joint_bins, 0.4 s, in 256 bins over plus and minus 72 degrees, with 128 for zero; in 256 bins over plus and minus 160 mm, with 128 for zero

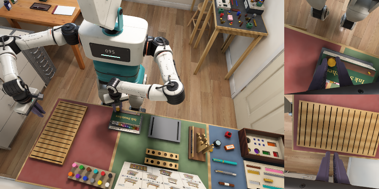R joints 84 67 -81 107 -91 94 -47, 433 -341 156, 0 0 -100, 100 -5 0, 10. L joints 99 20 -112 126 -94 70 -49, 293 52 86, 0 0 -100, -45 89 0, 24. Torso joints 385. Base. Camera 743 226 1032, -53 -4 -85, -16 99 5

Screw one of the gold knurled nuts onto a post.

128 128 128 128 128 128 128 20 130 127 126 128 130 126 42 2 127 128 128 128
